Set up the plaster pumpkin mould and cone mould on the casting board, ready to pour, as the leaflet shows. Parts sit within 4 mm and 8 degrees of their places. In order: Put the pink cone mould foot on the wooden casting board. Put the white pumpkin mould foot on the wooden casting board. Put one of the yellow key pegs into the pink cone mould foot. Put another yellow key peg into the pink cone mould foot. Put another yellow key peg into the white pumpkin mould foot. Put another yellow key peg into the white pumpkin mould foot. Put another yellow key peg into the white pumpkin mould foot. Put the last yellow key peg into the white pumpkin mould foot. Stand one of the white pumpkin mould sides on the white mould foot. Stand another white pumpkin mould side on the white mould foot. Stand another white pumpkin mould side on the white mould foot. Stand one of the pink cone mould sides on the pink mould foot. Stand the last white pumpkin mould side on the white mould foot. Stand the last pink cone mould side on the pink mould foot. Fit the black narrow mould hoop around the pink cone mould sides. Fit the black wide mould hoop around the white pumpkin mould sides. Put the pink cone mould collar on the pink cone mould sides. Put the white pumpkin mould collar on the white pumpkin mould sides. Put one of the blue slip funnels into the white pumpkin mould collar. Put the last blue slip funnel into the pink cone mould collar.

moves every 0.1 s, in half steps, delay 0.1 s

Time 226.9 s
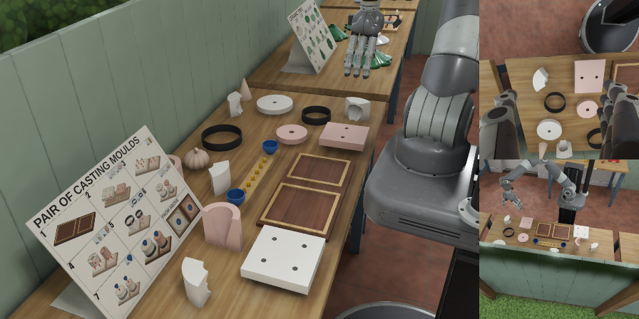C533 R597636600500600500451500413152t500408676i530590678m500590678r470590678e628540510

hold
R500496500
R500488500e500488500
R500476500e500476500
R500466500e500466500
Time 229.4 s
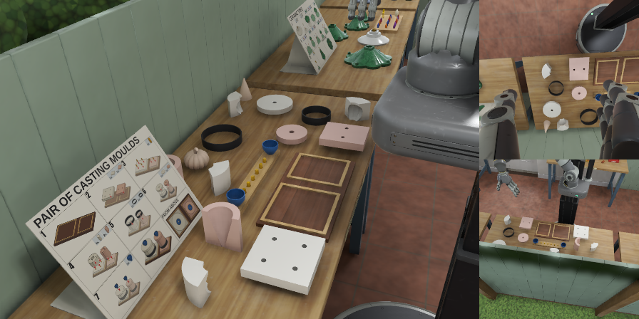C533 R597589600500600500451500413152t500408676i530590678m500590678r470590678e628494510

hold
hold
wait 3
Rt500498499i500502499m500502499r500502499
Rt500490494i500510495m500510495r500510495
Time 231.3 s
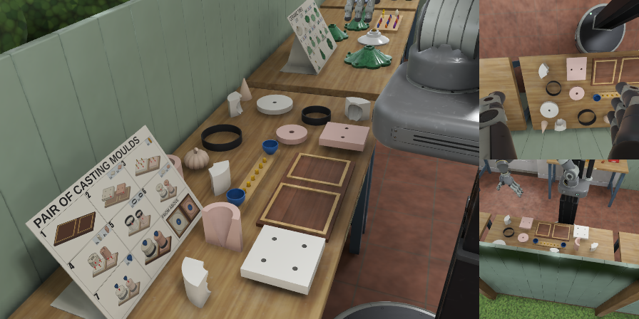C533 R593595593500600500451500413152t500394668i530604670m500604670r470604670e628491508

R464592448t500512508i500487508m500487508r500487508
R466602450500496500500t500514505i500487506m500487506r500487506e507518516
R470606453500496500500t500513503i500488503m500488503r500488503
R474608459500496502500t500507503i500498501m500498501r500498501
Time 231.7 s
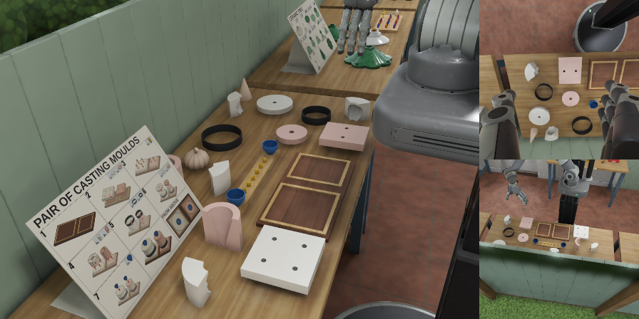C533 R586617582501600500454500411152t500411676i530588678m500588678r470588678e628495511

R476610465500496502500t500493498i500497500m500497500r500497500
R477614469500494500500t500498500i500497500m500497500r500497500
R481614473t500503501i500497501m500497501r500497501e492552550
R485616477502496500500t500516506i500491502m500491502r500491502
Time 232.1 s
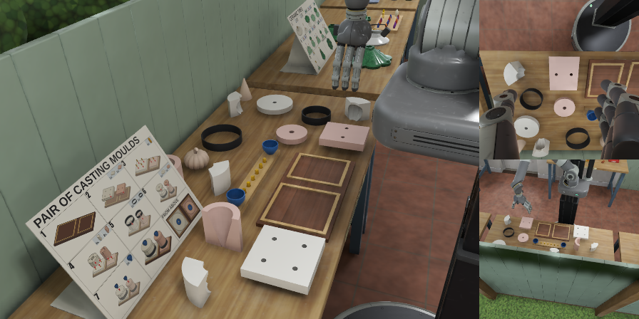C533 R581643575501600499457500410151t500410676i530584678m500584678r470584678e627505522

R489616481502496500500t500503500i500499500m500499500r500499500
R493612488500496500500t500500498
R494604494500496500500t500497497
R498582496t500505502i500497501m500497501r500497501e488558536
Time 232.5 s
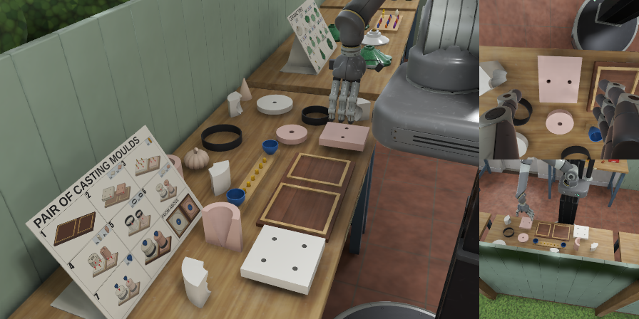C533 R579665573501600499459499409144t500415677i530582679m500582679r470582679e623516531

R500556498502498500500t500499499i500501499m500501499r500501499
R502530500t500499499
hold
R500500500
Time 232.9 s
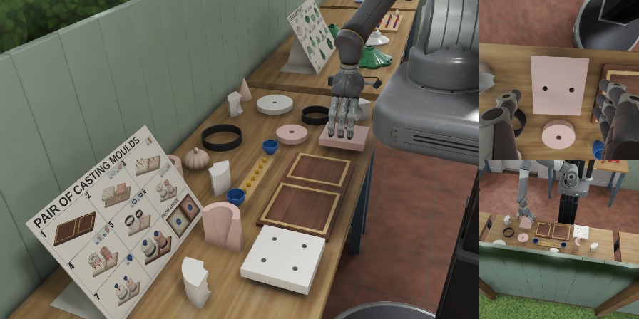C533 R579676572500600499461500408145t500415677i530583678m500583678r470583678e621525536

hold
hold
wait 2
R500516500
R498532500
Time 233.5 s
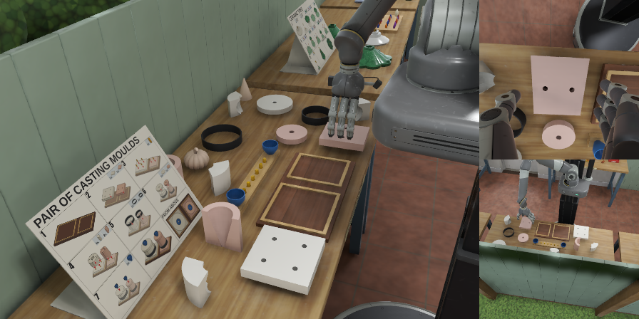C533 R579677572500600500461500408146t500414676i530583678m500583678r470583678e621526537

R498544500
R500546500
R500538498502500502500
R500522500
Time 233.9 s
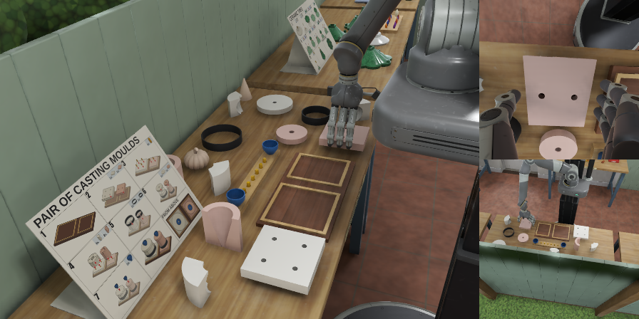C533 R578686572500600499461499408146t500414676i530583678m500583678r470583678e619532540

R500510500
hold
hold
hold
Rt500509499i500491500m500491500r500491500
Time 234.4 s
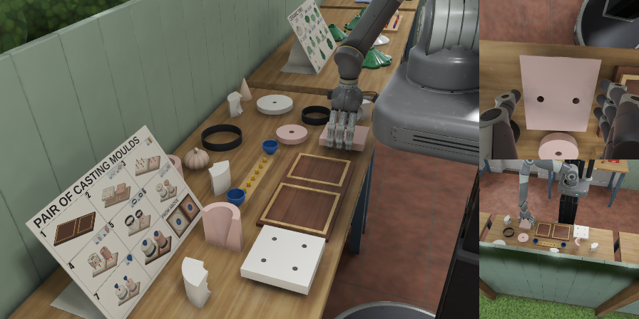C533 R578688572500600500461500408146t500414676i530583678m500583678r470583678e619534541

Rt500512499i500487500m500487500r500487500
Rt500511500i500488500m500488500r500488500
Rt500507500i500488500m500488500r500488500
Rt500498500i500494500m500494500r500494500
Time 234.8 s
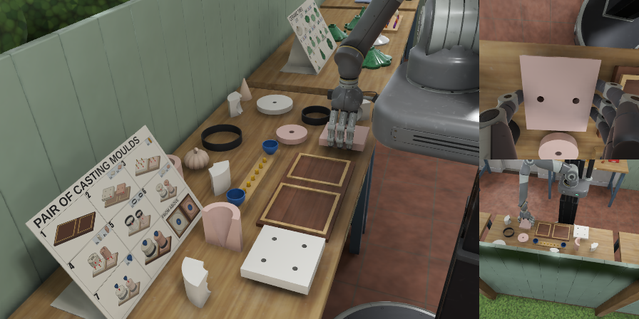C533 R578688572500600500461500408121t500425676i530570678m500570678r470570678e619534540

Rt500498501i500498501m500498501r500498501
Rt500508503i500497501m500497501r500497501
Rt500519503i500493501m500493501r500493501
Rt500520503i500491501m500491501r500491501
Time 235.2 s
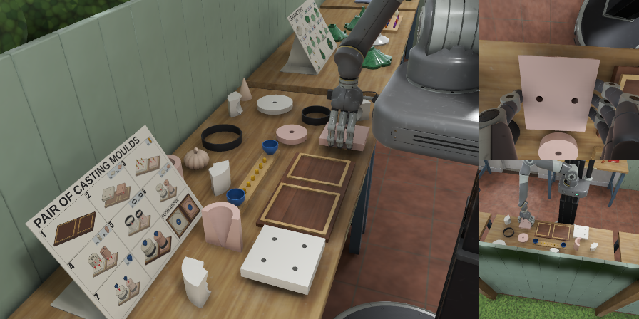C533 R578688572500600500461500408120t500425677i530568678m500568678r470568678e619534540

Rt500521501i500487500m500487500r500487500
Rt500521501i500486500m500486500r500486500
R500500498
Ri500488501m500488501r500488501
R498492496
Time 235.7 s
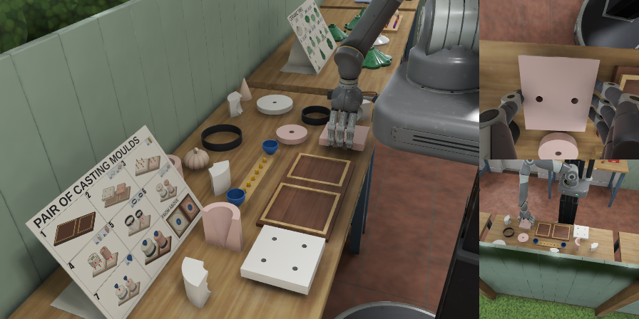C533 R578688572500600500461500408119t500425676i530567678m500566678r470566678e618534541

R494478490
R479470471
R461472444e470462493
R448478422e452464494
